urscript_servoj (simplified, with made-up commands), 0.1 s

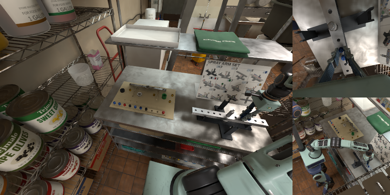R joints 60 49 37 82 -32 59 -107, 489 -354 99, 0 0 -100, 100 0 0, 18. Torso joints 424. Base. Camera -3 153 678, 65 16 -75, 24 -97 0
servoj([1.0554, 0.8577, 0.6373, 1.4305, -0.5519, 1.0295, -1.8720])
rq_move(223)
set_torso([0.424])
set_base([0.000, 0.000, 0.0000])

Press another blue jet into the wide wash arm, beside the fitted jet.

servoj([1.0569, 0.8570, 0.6388, 1.4288, -0.5500, 1.0325, -1.8737])
rq_move(255)
set_base([0.000, 0.000, -0.0001])
